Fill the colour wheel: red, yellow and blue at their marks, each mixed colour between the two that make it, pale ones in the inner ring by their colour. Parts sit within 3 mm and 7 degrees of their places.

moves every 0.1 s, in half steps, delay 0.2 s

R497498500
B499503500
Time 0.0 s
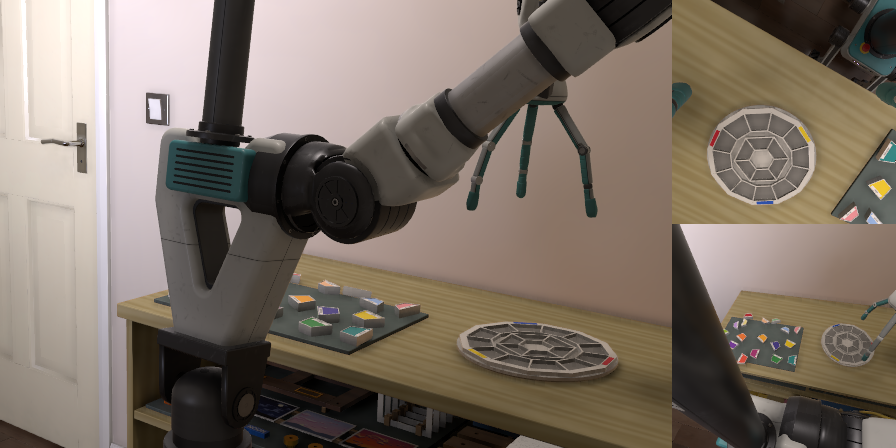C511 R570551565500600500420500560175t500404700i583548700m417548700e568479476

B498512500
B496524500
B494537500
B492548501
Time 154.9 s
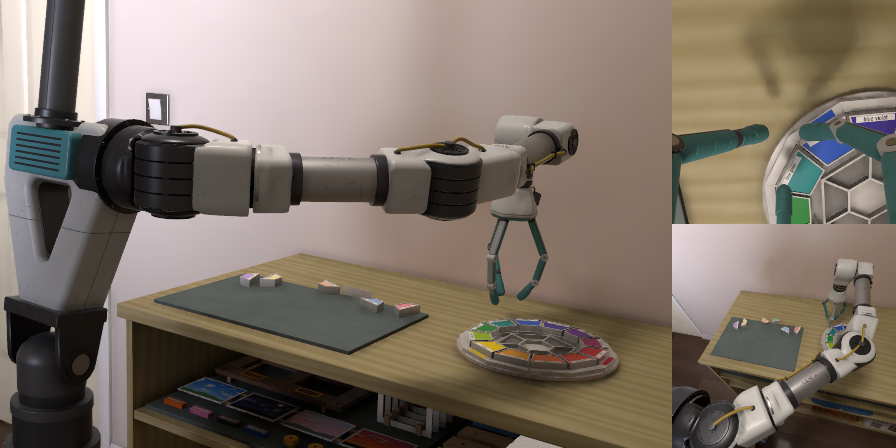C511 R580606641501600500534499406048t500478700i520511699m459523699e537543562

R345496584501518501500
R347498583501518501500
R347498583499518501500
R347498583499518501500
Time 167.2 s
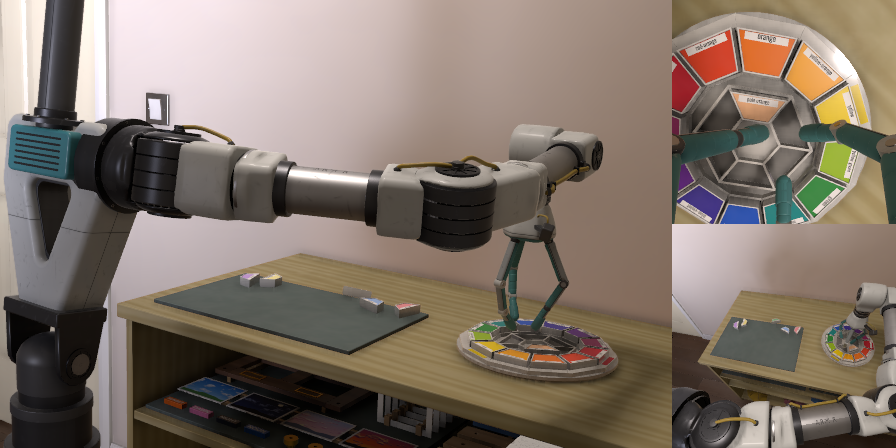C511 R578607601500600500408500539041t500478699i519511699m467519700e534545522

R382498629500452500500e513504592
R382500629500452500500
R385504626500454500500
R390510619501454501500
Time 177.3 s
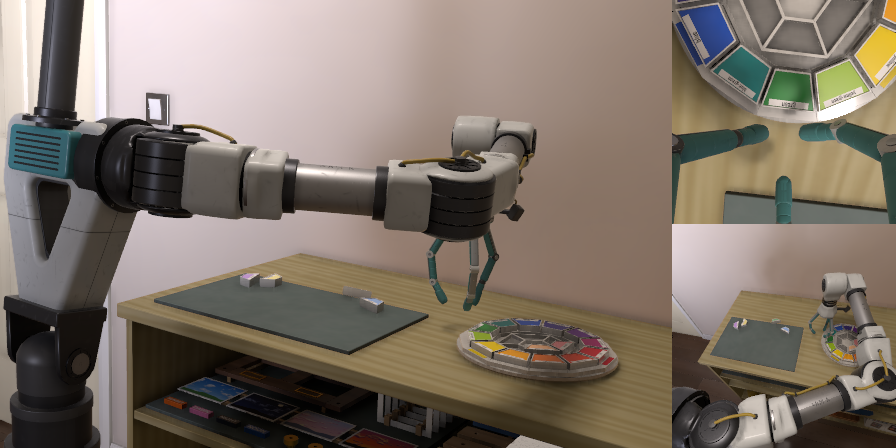C511 R557606625500600500416500446042t500478699i519511699m467519700e537546539

R361498594500492500500
R359498593501492501500e491504600
R361498592501492501500
R361496592501492501500
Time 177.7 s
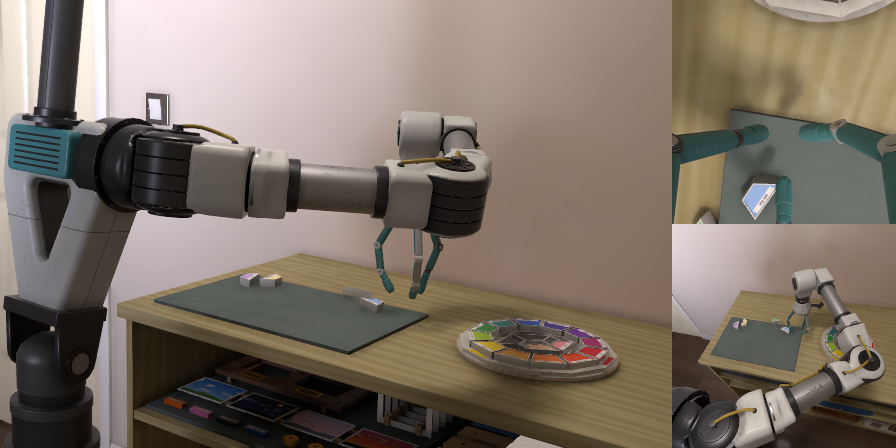C511 R534606641501600500418500443042t500478699i519511699m467519700e537547554

R361496592500492500500
R359496593500494500500
R359498593500494500500
R361498592501494501500
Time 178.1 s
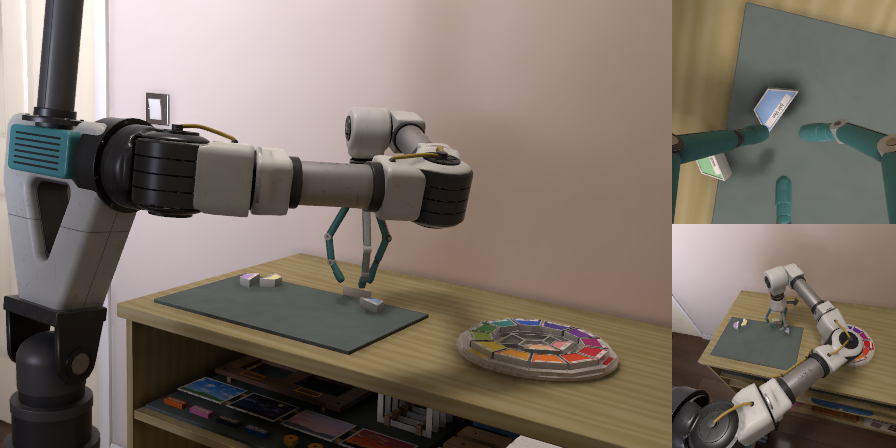C511 R509606659500600500421500438042t500478699i519511699m467519700e532548578

R361498592501492501500
R361500592501492501500
R364506592500492500500
R369514586500494500500
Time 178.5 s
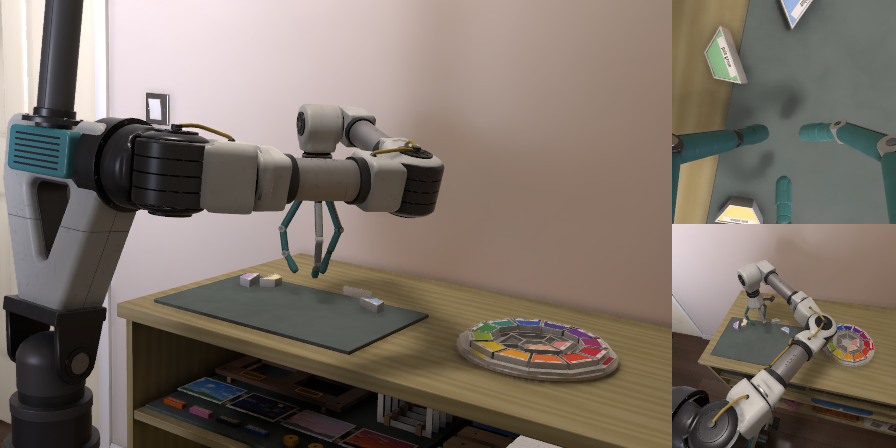C511 R489606672500600500423500436042t500478699i519511699m467519700e526548593

R389518572501494499500
R412520556
R444518537
R468514519501498501500
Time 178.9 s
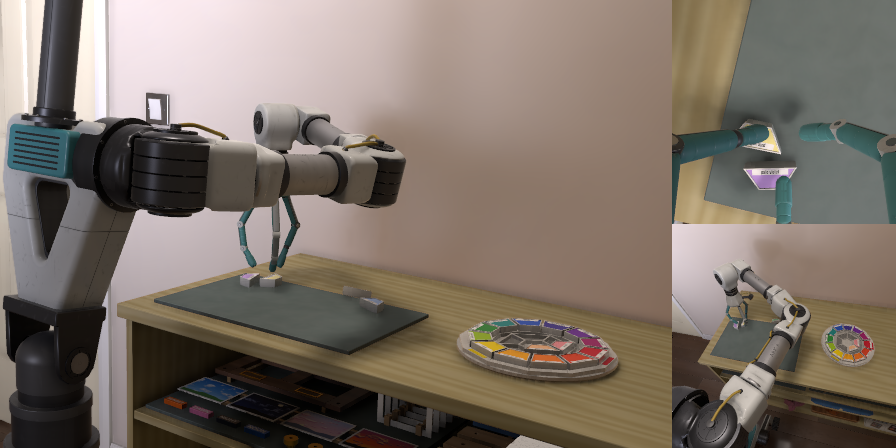C511 R467608687500600499426499433042t500478699i519511699m467519700e512548612

R487508507
hold
hold
hold
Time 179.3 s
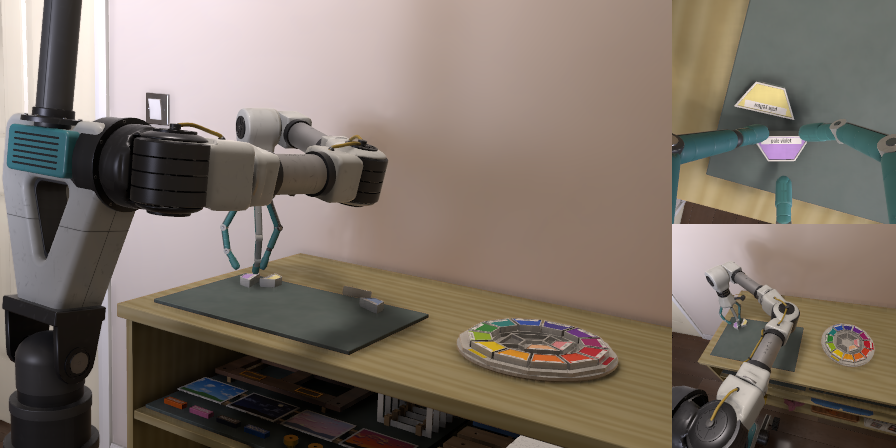C511 R460611692500600500427500432042t500478699i519511699m467519700e507549617

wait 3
R499500499
hold
hold
R499510499
R496520498
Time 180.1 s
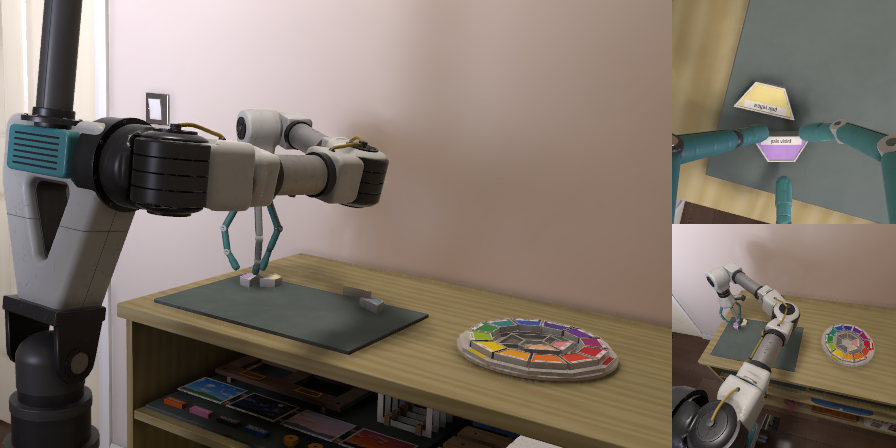C511 R460611692500600500427500432042t500478699i519511699m467519700e507550617

R496526498
R497524500
R499516499
R499508499
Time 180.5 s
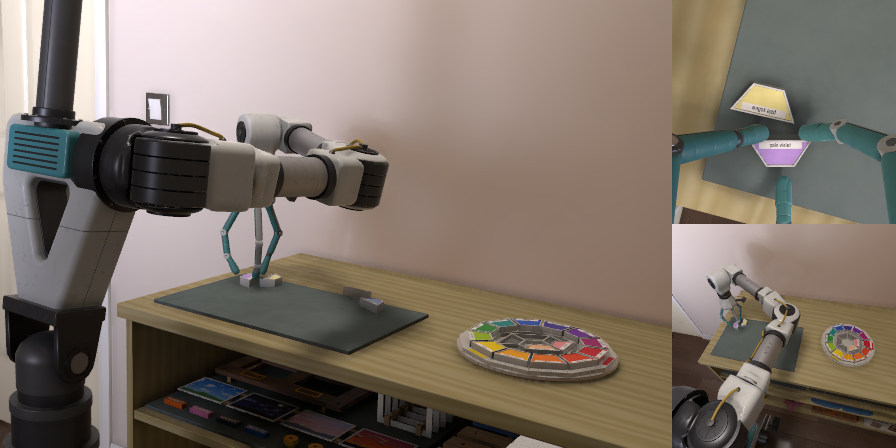C511 R460614692500600500427500432042t500478699i519511699m467519700e507551617

hold
hold
hold
Rt500505500i495497500m507496500
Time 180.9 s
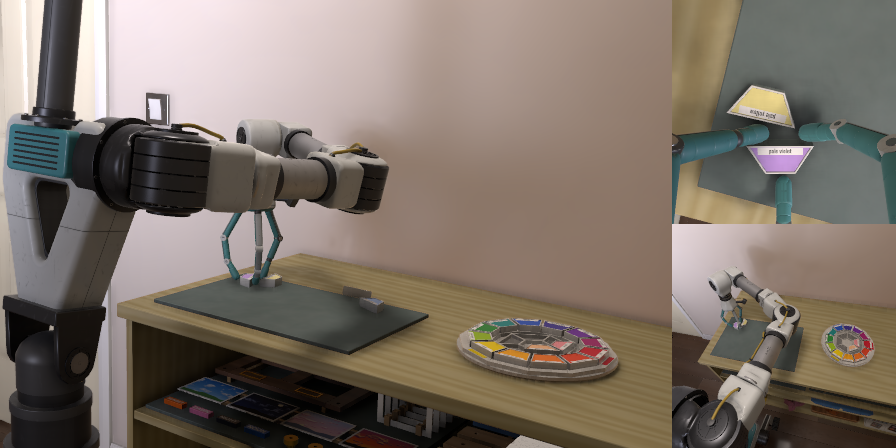C511 R460617692500600500427500432042t500478699i519511699m467519700e507552616

hold
Rt500505500i495497500m507496500
Rt500503500
hold
Rt500502500m503499499
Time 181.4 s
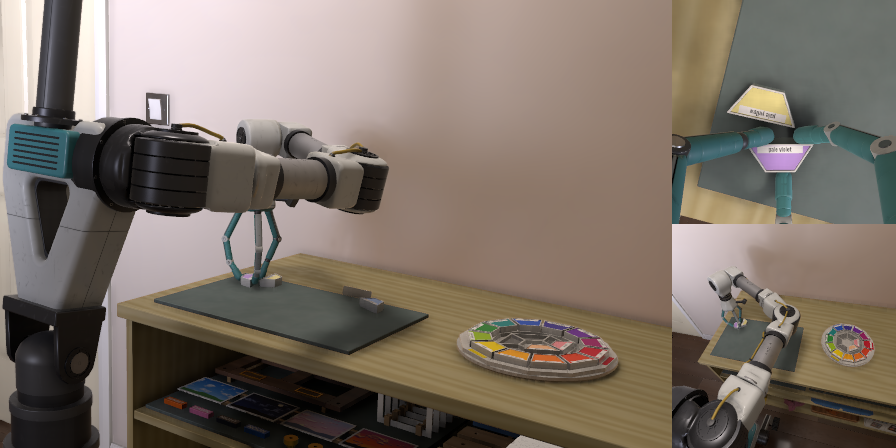C511 R460617692500600500427500432030t500483699i514508699m473515700e507552616

Rt500502500i498500500m505498499
Rt500503500i497500500m506498498
Ri496500500m506497498
Rm507496499
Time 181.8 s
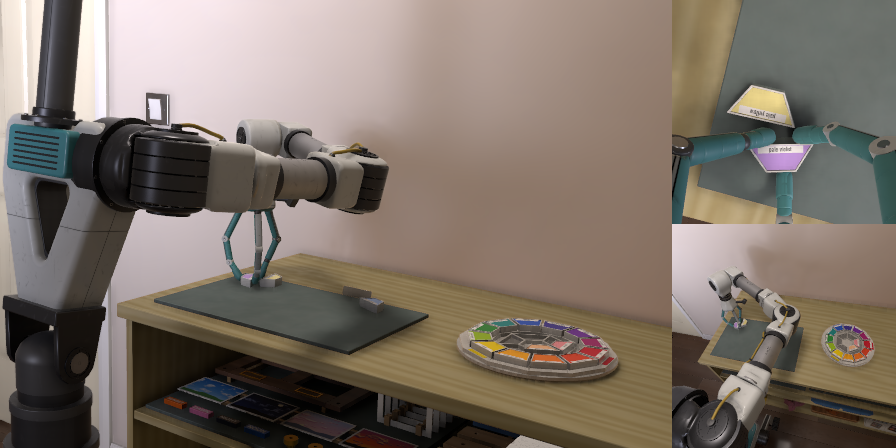C511 R460616692500600500427500432028t500485700i514508700m474515700e507552616

Rt500501500i495501500m506495499
Rt500500499i495501499m506494499
hold
hold
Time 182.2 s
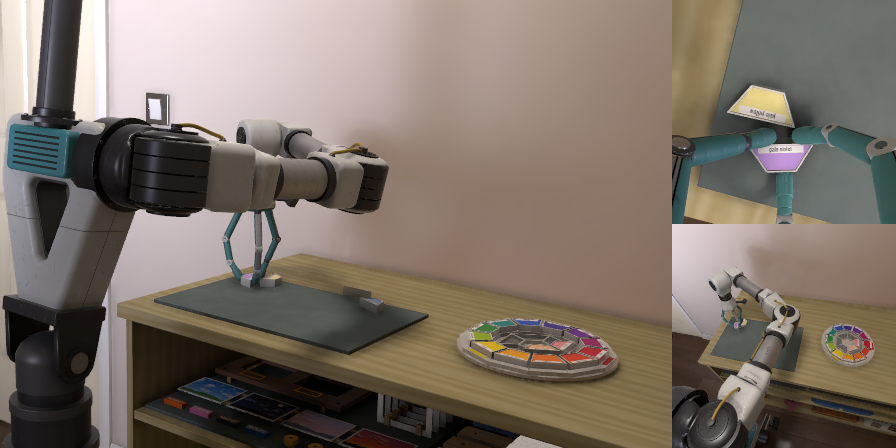C511 R460616692500600500427500432027t500485700i513507700m475515700e507552616

R497478500
R499458499
R504442496
R509442492
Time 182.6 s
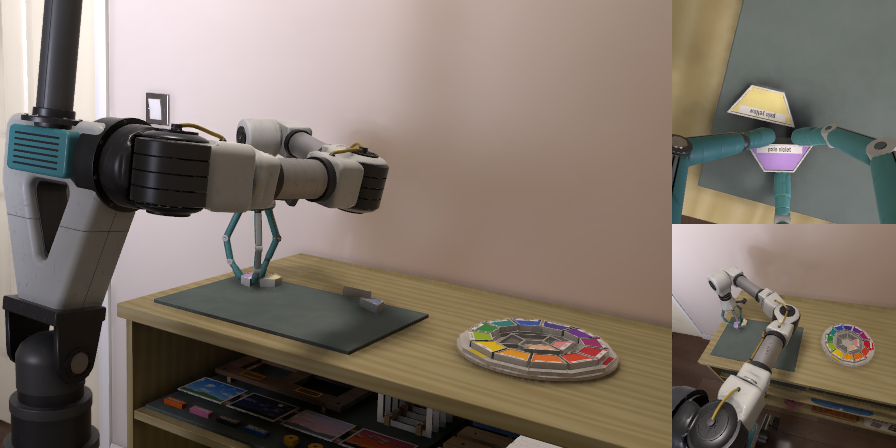C511 R460614692500600500427500432027t500484699i512507700m474513700e507551616

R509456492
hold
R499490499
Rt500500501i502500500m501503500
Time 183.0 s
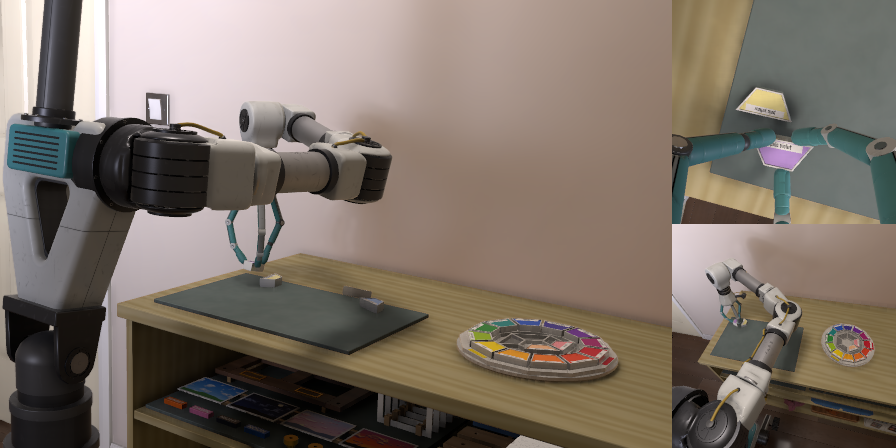C511 R462607690500600500427500432026t500484699i512508700m474513700e508548616

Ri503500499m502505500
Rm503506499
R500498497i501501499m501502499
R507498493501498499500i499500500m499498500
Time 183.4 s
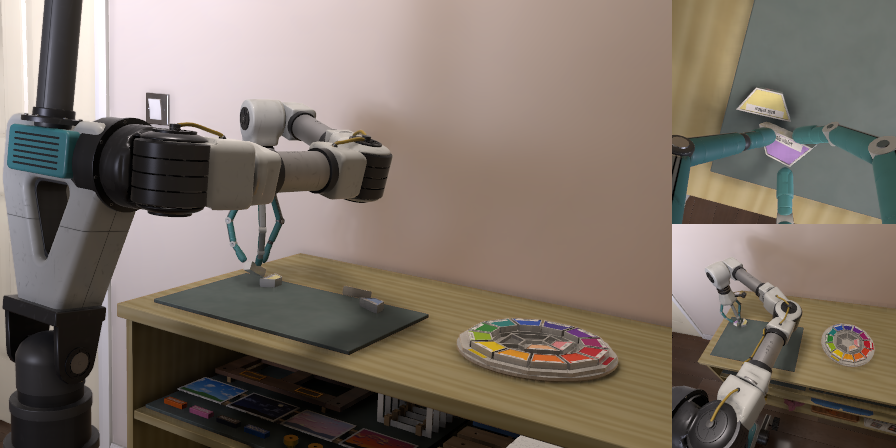C511 R462606691500600500427500432028t500484700i515507699m476517699e508547616

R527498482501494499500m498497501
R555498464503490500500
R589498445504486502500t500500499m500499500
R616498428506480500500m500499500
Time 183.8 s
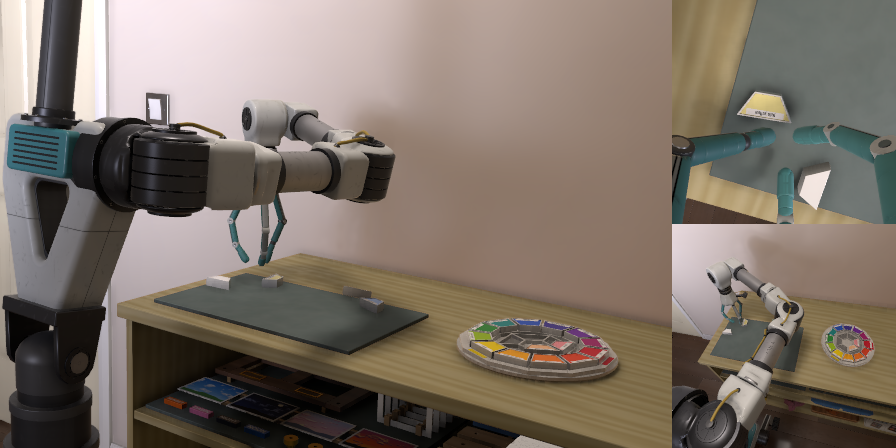C511 R465606689500600501428501430028t500484700i514508699m475516700e510547615

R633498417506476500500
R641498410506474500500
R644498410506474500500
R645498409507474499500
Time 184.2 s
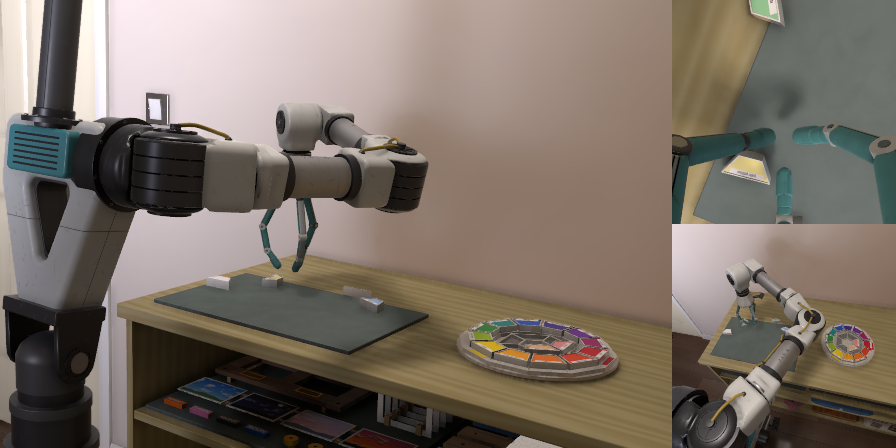C511 R487606676499600504438503422027t500484699i514507699m475515700e525548594

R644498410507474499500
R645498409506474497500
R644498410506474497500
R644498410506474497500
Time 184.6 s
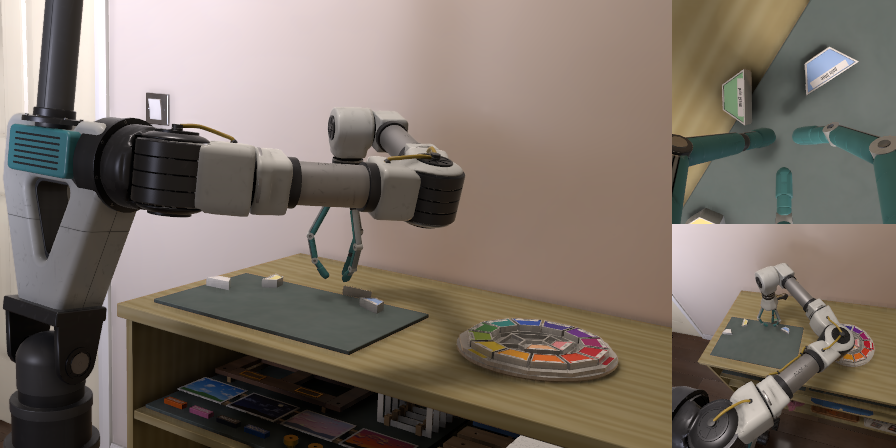C511 R508606663499600508449506414027t500484699i514507699m475515700e533549576

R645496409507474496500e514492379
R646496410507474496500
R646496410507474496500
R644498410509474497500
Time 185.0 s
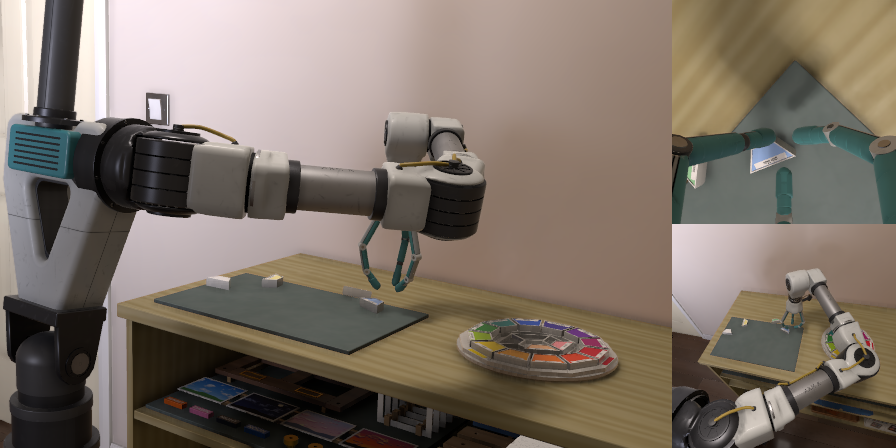C511 R533606648498599512462510408027t500484699i514507699m475515700e537549554

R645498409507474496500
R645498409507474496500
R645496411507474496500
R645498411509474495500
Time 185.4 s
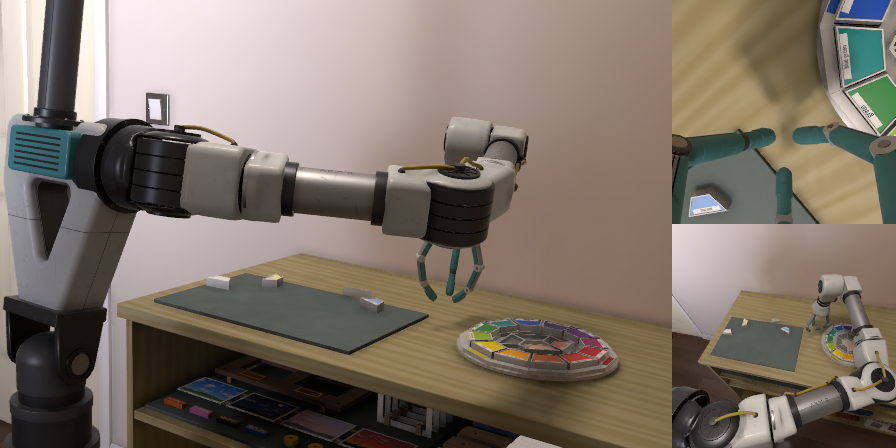C511 R558606634497599516477515404027t500484699i514507699m475515700e537548538

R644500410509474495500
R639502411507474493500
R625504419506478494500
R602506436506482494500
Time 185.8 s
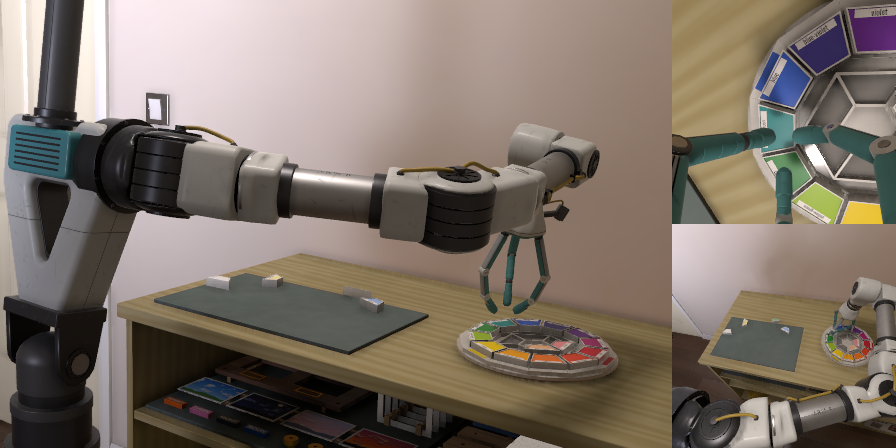C511 R582607619496598520491520402027t500484699i514507699m475515700e536548530

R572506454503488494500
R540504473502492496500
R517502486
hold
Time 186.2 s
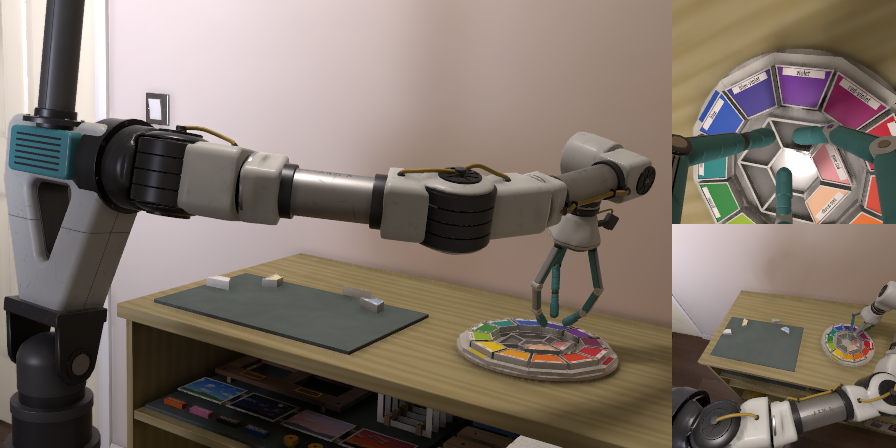C511 R599608609496597523501523403027t500484699i514507699m475515700e536548531

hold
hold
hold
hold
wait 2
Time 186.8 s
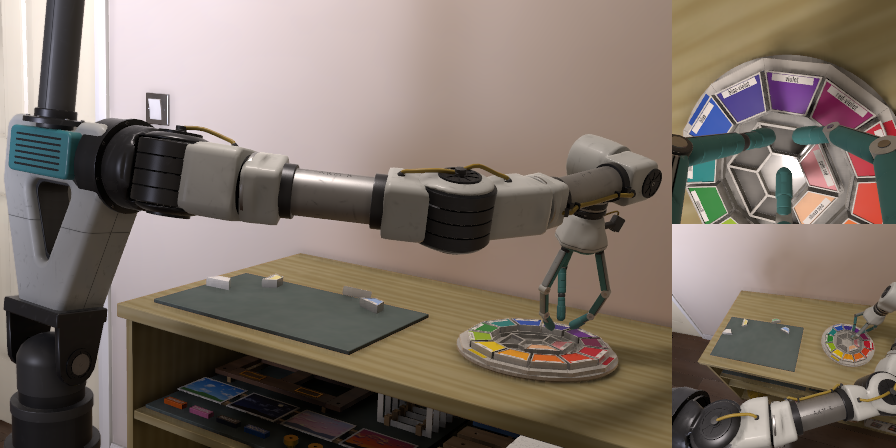C511 R601609608497597523503523403027t500484699i514507699m475515700e536548531

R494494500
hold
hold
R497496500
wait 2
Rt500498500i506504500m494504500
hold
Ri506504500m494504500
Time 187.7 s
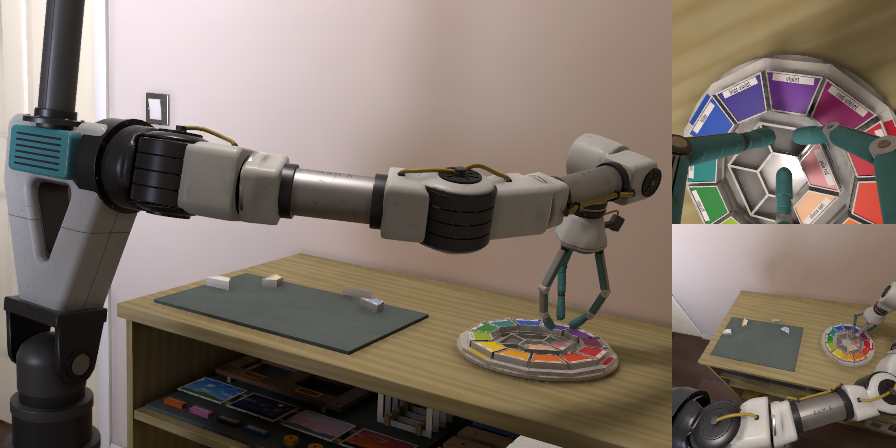C511 R601608608497597523503523403027t500484699i514507699m475515700e536548531

Ri507504501m497502500
Ri507504501
Ri507504500m499500500
Ri506504500
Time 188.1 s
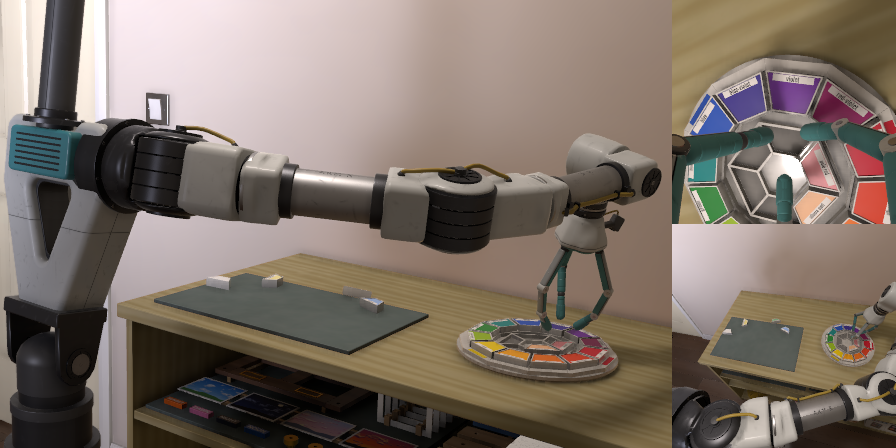C511 R601608608497597523503523403041t500483699i523513700m468519700e536548531

Ri506504500
Ri505503500
hold
hold
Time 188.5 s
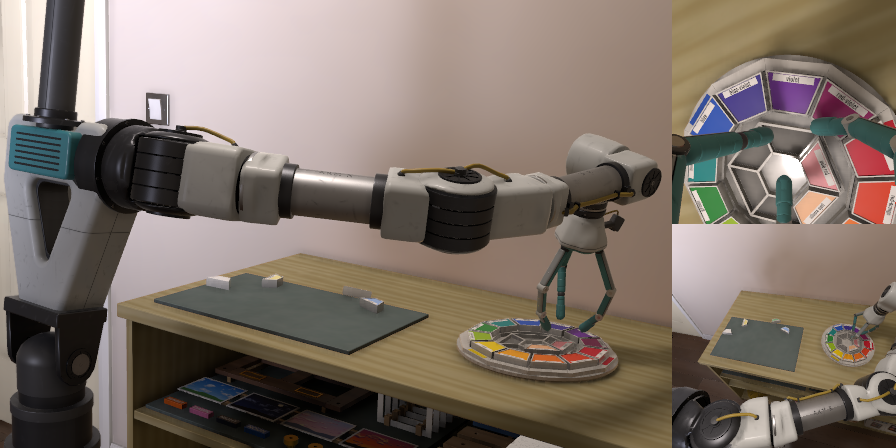C511 R601608608497597523503523403047t500483699i531518700m468519700e536548531

hold
R489496503501496499500
R477496508500492497500
R451496522500480494500e497498486
R421496536499466490500
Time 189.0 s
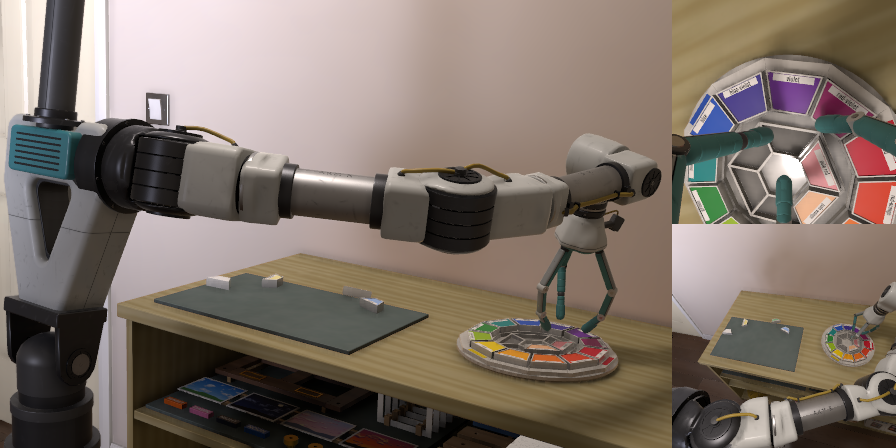C511 R600608608497597523503523403049t500483699i533519700m468519700e536548531

R388496554500450486500
R363496565499440484500
R348498570499434482500
R341496574499432482500
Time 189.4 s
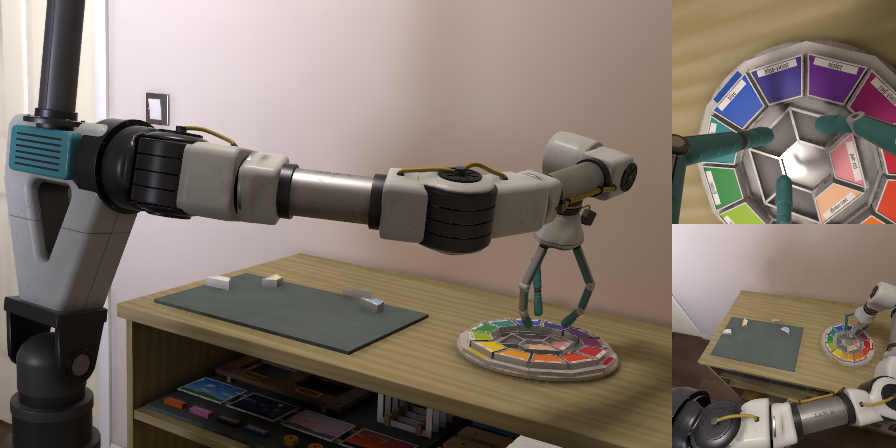C511 R590608613498598522520522405049t500483699i533519700m468519700e536547527

R341498574498430483500
R340496573498430483500
R341498574496428484500e507504543
R340498576496428484500e509502555
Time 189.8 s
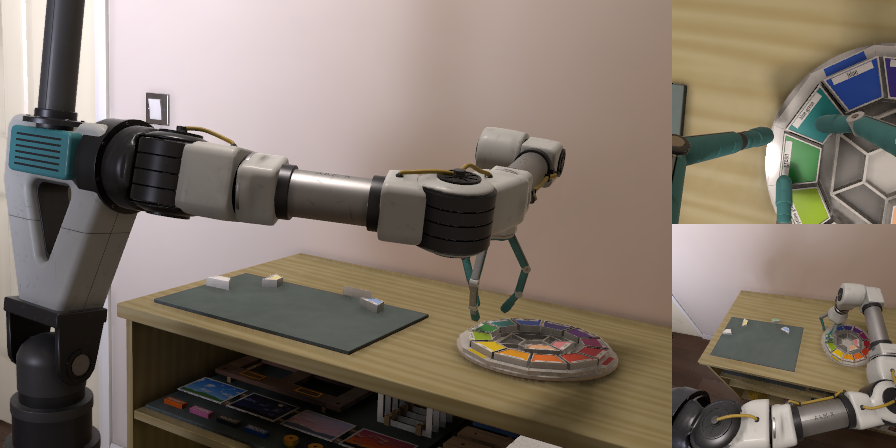C511 R562608627501598521561516422049t500483699i533519700m468519700e536548528

R341498574496430484500e508504570
R340496576496430484500e508504584
R341498574496430484500
R341496574496430484500
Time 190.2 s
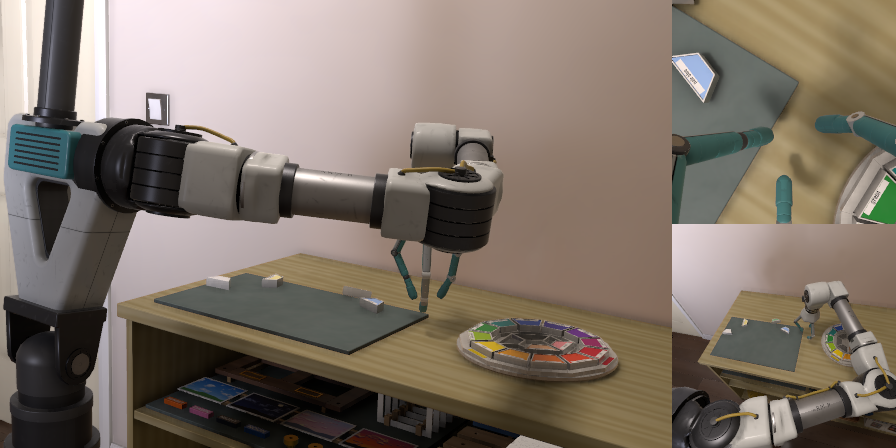C511 R539608638502598519586508449049t500483699i533519700m468519700e537548536

R343496576496430484500
R341496574496430484500
R341498574495430486500
R341498574495430486500
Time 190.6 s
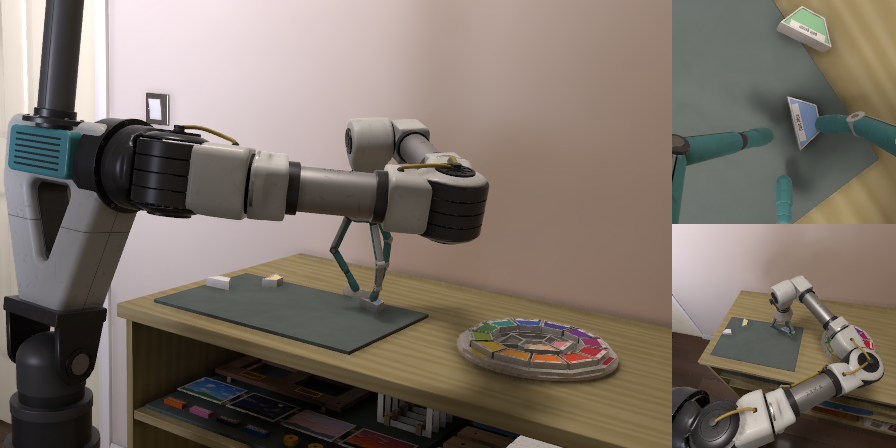C511 R514608650504598518599498487049t500483699i533519700m468519700e537549554

R341498574493428484500e458490645
R341498574493428484500
R343498576493430484500
R343498573493430484500
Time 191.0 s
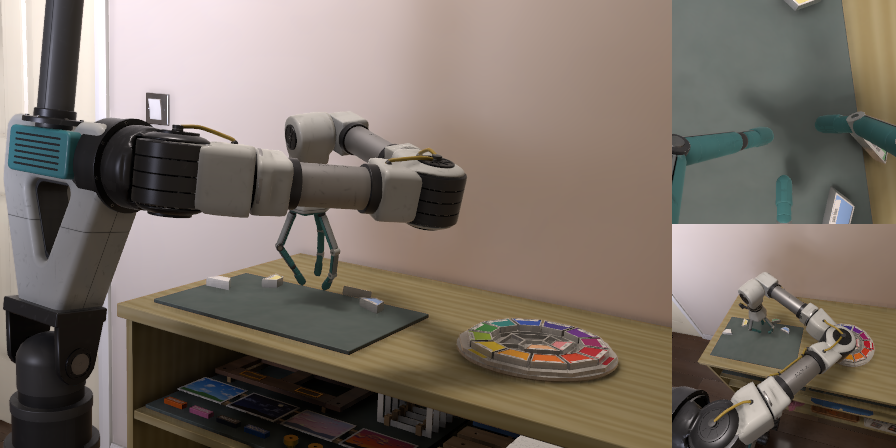C511 R488609663506598517596490527049t500483699i533519700m468519700e532549578

R346500573495432486500
R353502569493434487500
R374504557495444489500
R401506544496456493500
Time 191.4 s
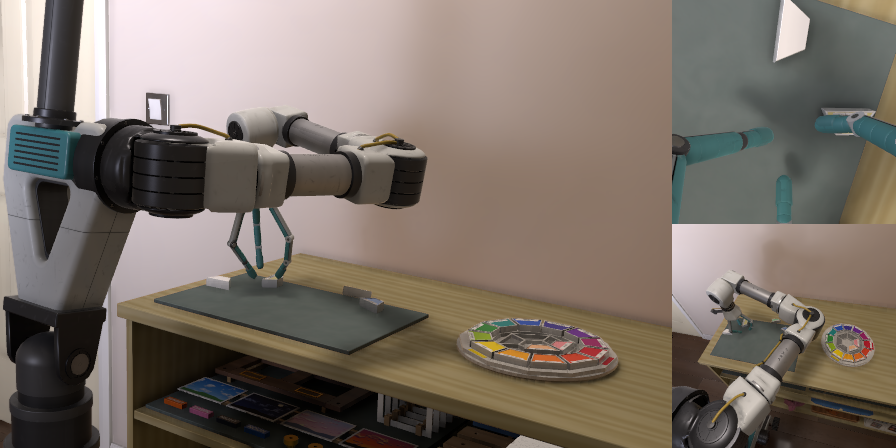C511 R462609675508598515576484563049t500483699i533519700m468519700e520546603

R436504528499472496500
R466502513500484497500
R486500505
hold
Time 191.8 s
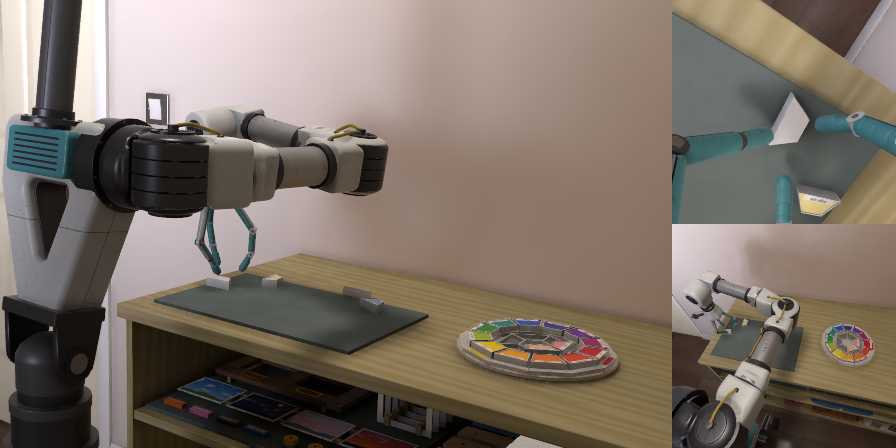C511 R444610684509599514554483582049t500483699i533519700m468519700e507545618

hold
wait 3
R499500499
hold
hold
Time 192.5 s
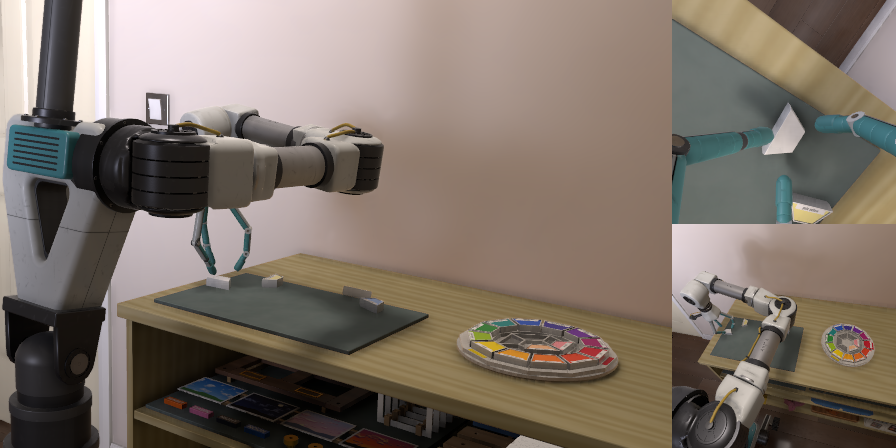C511 R443610684509598515552482584049t500483699i533519700m468519700e506545619

R496510498497500503500
R496522498493498504500
R497532497
R497536497
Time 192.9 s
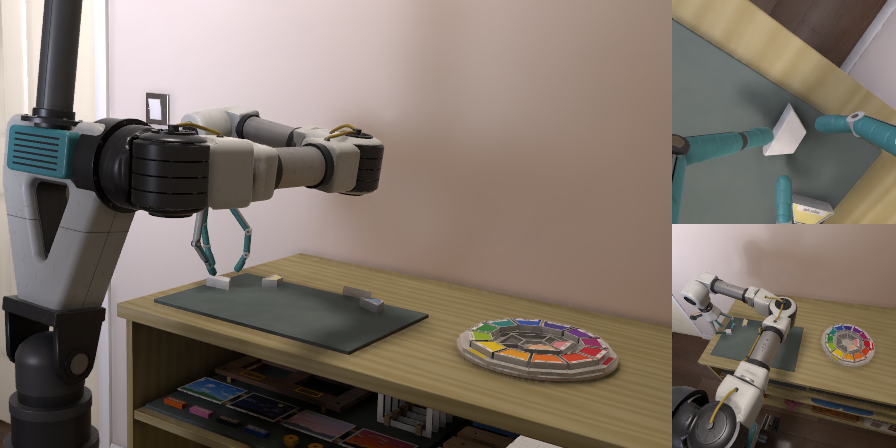C511 R443612684508599514552484584049t500483699i533519700m468519700e506546619

R497530497
R497524500
hold
R497506500
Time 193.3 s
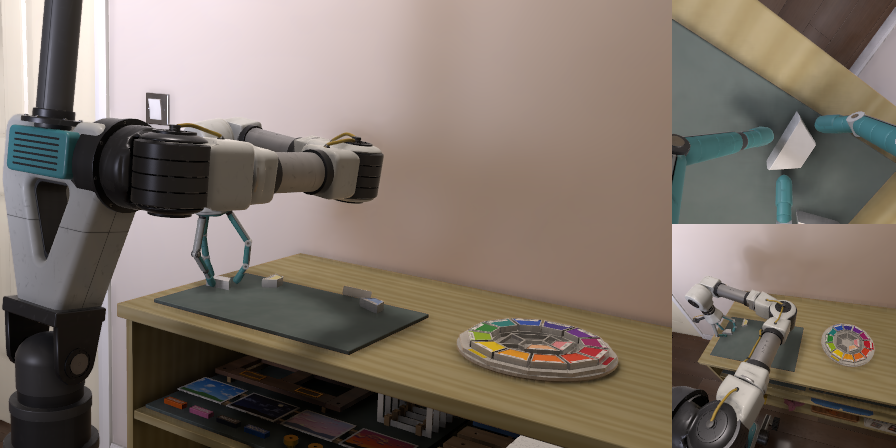C511 R443617684507599512551486585049t500483699i533519700m468519700e506549619

hold
Rt500499501
hold
Rt500498502
Rt500503501i493496500m507496500
Rt500503501
Ri493496500
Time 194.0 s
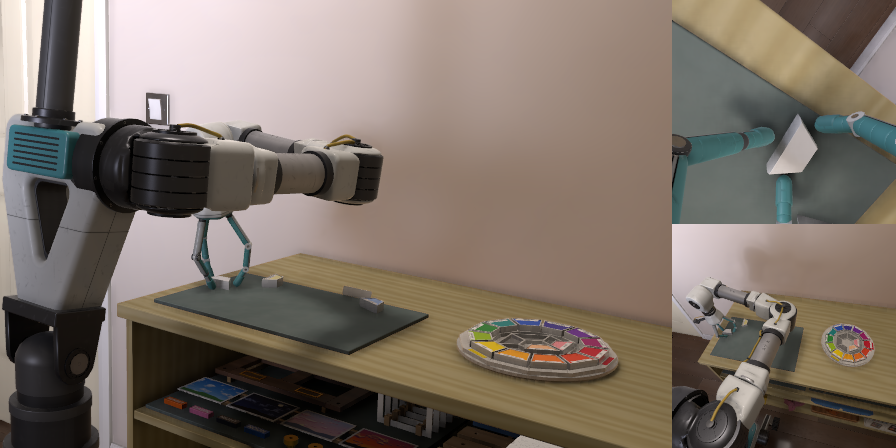C511 R442618684507599512551486585049t500483700i533519700m468519700e506549619

hold
hold
hold
hold
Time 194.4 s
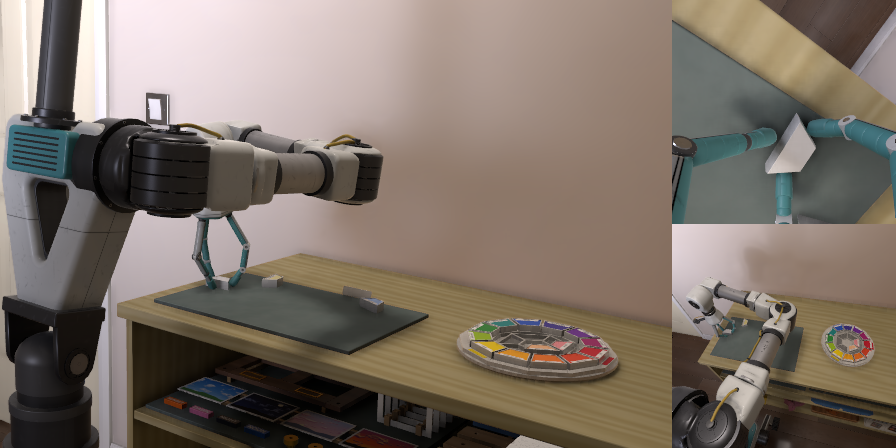C511 R442618684507599512551486585037t500485700i526515700m474515700e506549619

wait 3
R499494501
R499486501
R499476501
R497472500
R496478498
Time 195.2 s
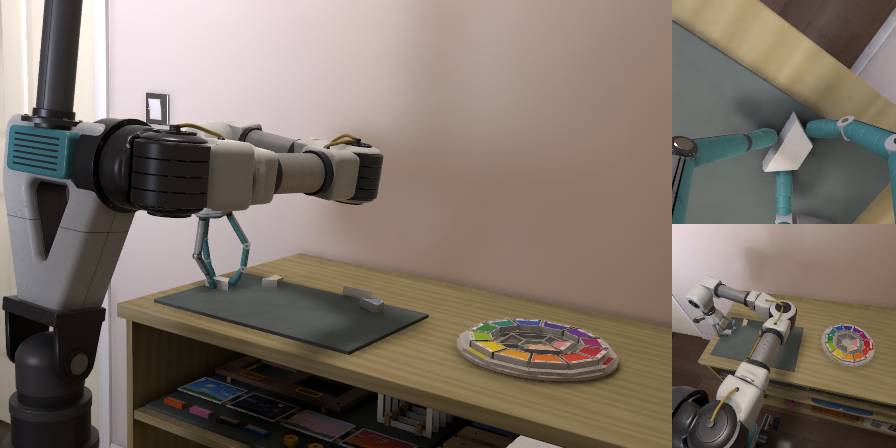C511 R443617684507599512551486585035t500486701i525515700m474515700e505549619

hold
R499494499
hold
hold
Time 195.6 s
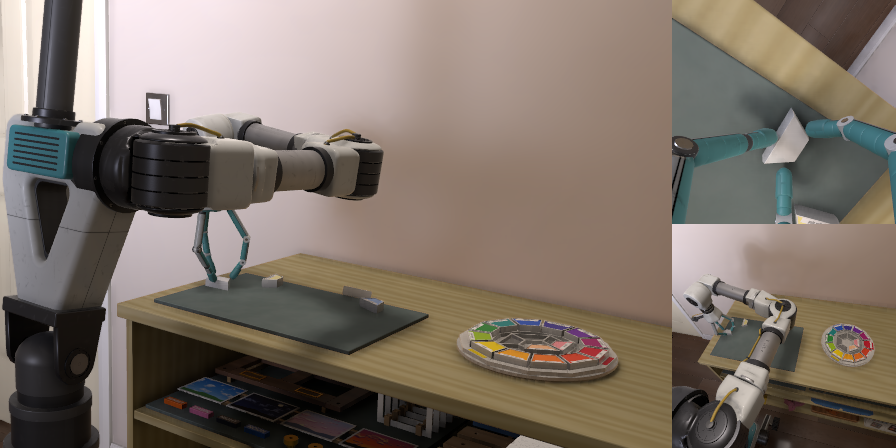C511 R442614684507599512551486585035t500486701i525515700m474515700e505547619

R497498500
Rt500497499i506504500m494504500
Rt500496499
Ri506503500m494503500
Ri503502500
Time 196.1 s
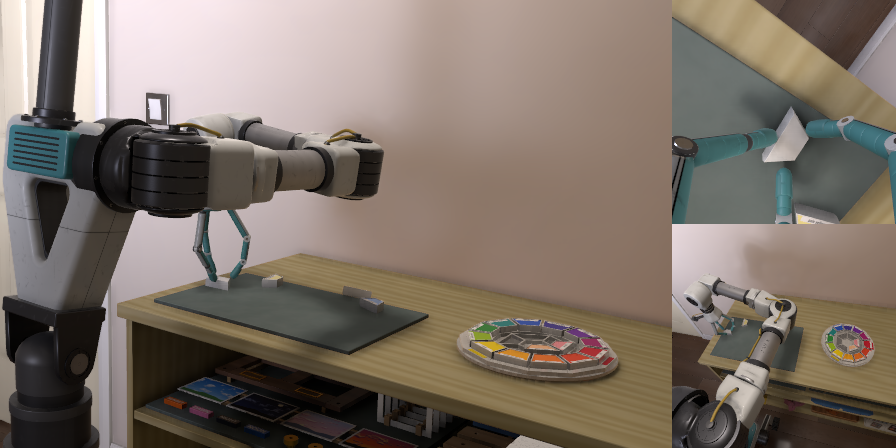C511 R443614684507599512551486585037t500486700i526515700m473516700e506547619

Ri502501500
hold
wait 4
R497506497494500503500
R496514496491502505500
